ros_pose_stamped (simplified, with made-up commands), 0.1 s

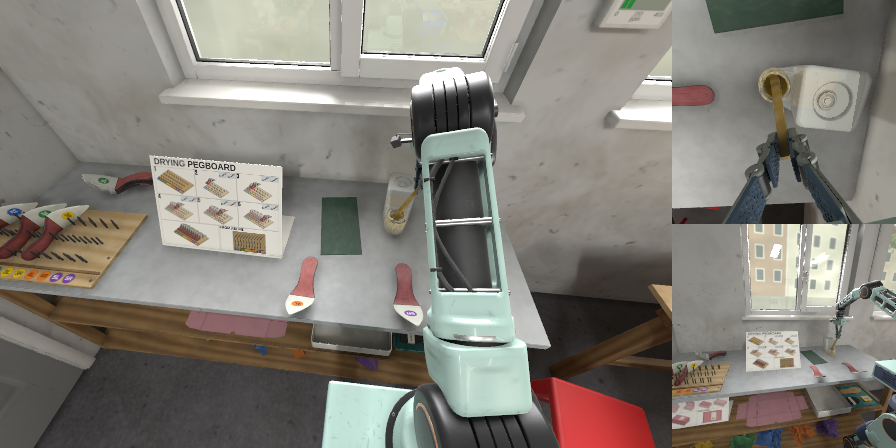R 674 -53 194, 3 -12 -99, 97 24 0, 13. Base. Head 6 49. Camera -2 143 763, 66 7 -75, 10 -99 0
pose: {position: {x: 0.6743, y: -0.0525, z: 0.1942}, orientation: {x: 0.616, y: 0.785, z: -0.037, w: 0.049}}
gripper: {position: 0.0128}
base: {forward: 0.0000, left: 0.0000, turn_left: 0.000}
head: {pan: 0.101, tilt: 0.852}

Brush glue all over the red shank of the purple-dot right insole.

pose: {position: {x: 0.6723, y: -0.0467, z: 0.2171}, orientation: {x: 0.613, y: 0.783, z: -0.060, w: 0.080}}
gripper: {position: 0.0092}
base: {forward: 0.0000, left: -0.0001, turn_left: 0.000}
head: {pan: 0.098, tilt: 0.850}
